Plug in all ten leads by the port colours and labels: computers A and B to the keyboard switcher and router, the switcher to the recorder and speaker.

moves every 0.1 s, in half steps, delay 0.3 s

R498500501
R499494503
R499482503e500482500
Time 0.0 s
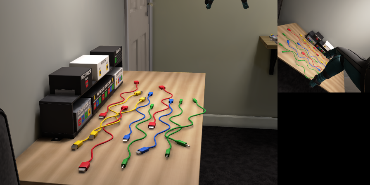C516 R560514518500600500404500528081t513490603i518589604m503590605e654466475

R499464503e500464500
R500448500e500450500
R500440500e500448500
R498442501e500450500
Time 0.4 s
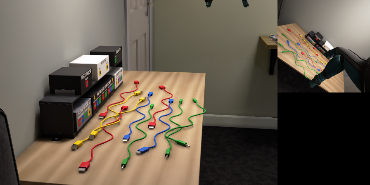C516 R560513518500600500404500528081t513490603i518589604m503590605e654466475

R499448503e500450500
R499458503e500450500
R499472503e500460500
hold
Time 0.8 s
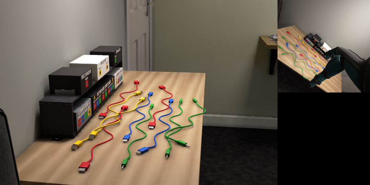C516 R560501518500600500404500528081t513490603i518589604m503590605e654457475

R498500501
hold
hold
hold
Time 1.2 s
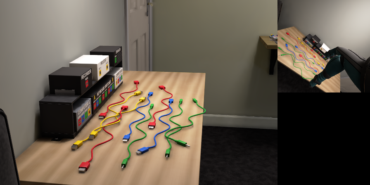C516 R560497519500600500404500528081t513490603i518589604m503590605e654449475

B501499500
B506494502
B514485505
B524475509
B533466512
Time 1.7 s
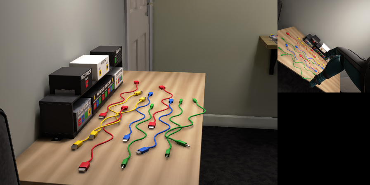C516 R560497519500600500404500528081t513490603i518589604m503590605e654449475

B540460514
B544456515
B545454516
B544455516
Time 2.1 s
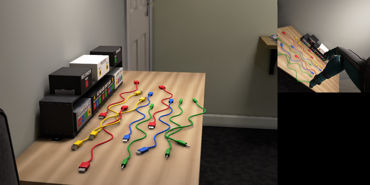C516 R551497530500600500403500525081t513490603i518589604m503590605e647449487

B541459515
B536465512
B528472510
B518481507
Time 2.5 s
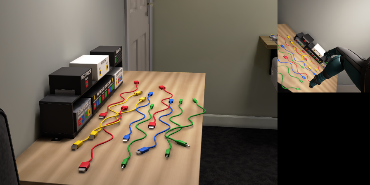C516 R536497548500600500402500521081t513490603i518589604m503590605e634449509

B508491503
hold
hold
hold
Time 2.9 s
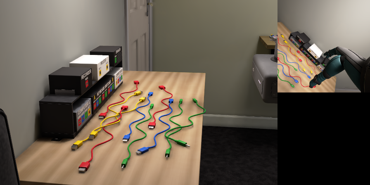C516 R527497558500600500402500518081t513490603i518589604m503590605e625449523

hold
hold
Ri499500500m500496500
Ri498500500m500476497
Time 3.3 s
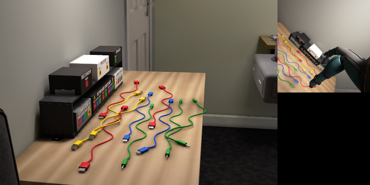C516 R527497557500600500402500518081t513490603i518589604m503590605e625449524

Ri496500500m501455480
Ri496500500m501455466
Rm501472462
hold
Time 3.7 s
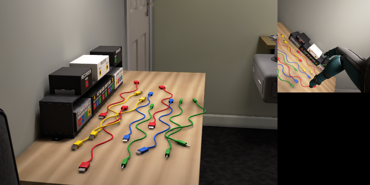C516 R527497557500600500402500518080t513490603i516589604m503575604e625449524

hold
Rm500499496
Rt500502501i500498501
R497504503498504501500t500507501i500492501
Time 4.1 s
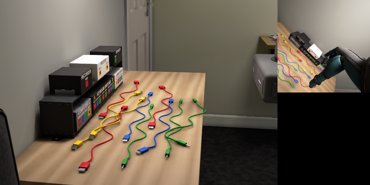C516 R527497557500600500402500518061t513490603i513588604m505537565e625449524

R497512508496508502500t500512501i500488501
R495524513493516503500t500512501i500488500
R493536519487522506500i500489500
R491548524484530507500t500506499i500489500
R491556528483534510500t500503498i500489500
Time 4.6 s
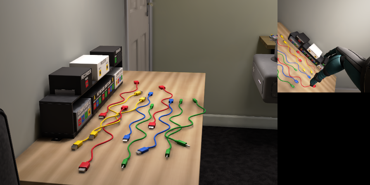C516 R527498558499600499402500520051t513494604i513580606m505537562e624449524

R492562530482538513500t500507499i500496500
R492562530482540513500t500510500i500495500
R494562529482540515500t500511500
R494560529484540514500t500506500i500490499
